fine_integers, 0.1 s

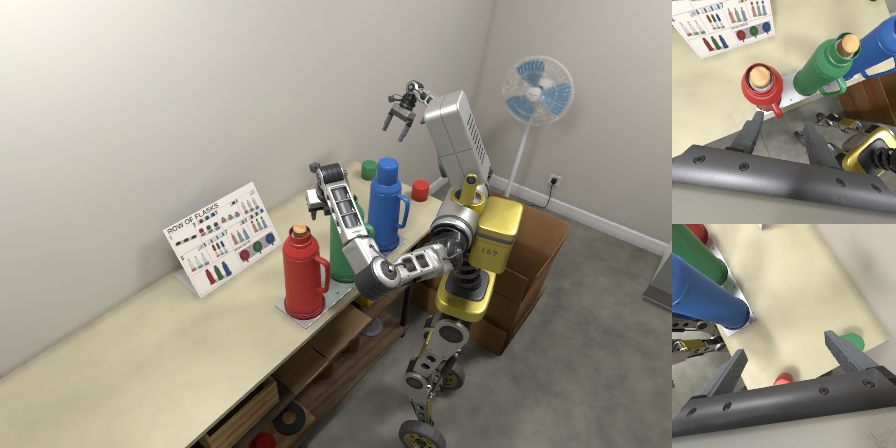R 467 -548 1143, 26 40 -88, 83 -56 -1, 108. L 406 244 1279, 26 -32 -91, -77 -64 0, 55. Base. Camera -70 1161 2106, 33 -69 -64, -90 -43 0
46715,-54831,114294,-25001,-13323,-6290,10806,40559,24377,127920,26291,-12279,5706,5486,0,0,0

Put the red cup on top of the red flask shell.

45212,-58236,110276,-24645,-13407,-6603,10806,40559,24370,127922,26291,-12281,5696,5486,0,-1,-3
